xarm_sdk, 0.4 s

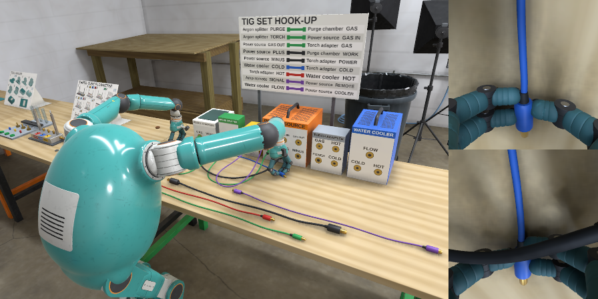R 579 -408 4, -5 -11 -99, 91 -42 0, 9, tips 0 -15 129, 12 9 130, -12 13 130. L 654 254 0, 0 13 -99, -100 0 0, 9, tips 0 15 128, 12 -10 130, -12 -12 130. Base. Camera -583 -892 762, 75 50 -44, 52 -85 -7
right.set_servo_cartesian([579.2, -407.7, 4.4, 179.8, 6.8, 65.2])
right.set_gripper_position(61)
right.move_thumb(0.0, -15.5, 129.1)
right.move_index(11.5, 8.7, 130.2)
right.move_middle(-11.5, 12.6, 130.1)
left.set_servo_cartesian([654.3, 254.1, 0.4, 179.8, 7.3, -90.2])
left.set_gripper_position(59)
left.move_thumb(0.0, 14.8, 128.1)
left.move_index(11.5, -10.0, 129.5)
left.move_middle(-11.5, -12.3, 130.1)
base.move(0.0, 0.0, 0.0)

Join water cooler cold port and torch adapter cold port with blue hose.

right.set_servo_cartesian([566.0, -410.0, 18.8, 179.8, 6.8, 65.2])
right.set_gripper_position(0)
right.move_thumb(0.0, 1.8, 118.2)
right.move_index(11.5, -4.3, 122.5)
right.move_middle(-11.5, -2.6, 122.2)
left.set_servo_cartesian([646.9, 248.1, 25.1, 179.8, 7.3, -90.2])
left.set_gripper_position(0)
left.move_thumb(0.0, 1.8, 121.4)
left.move_index(11.5, 0.0, 124.6)
left.move_middle(-11.5, -0.4, 124.3)
base.move(0.0, -0.1, 0.0)
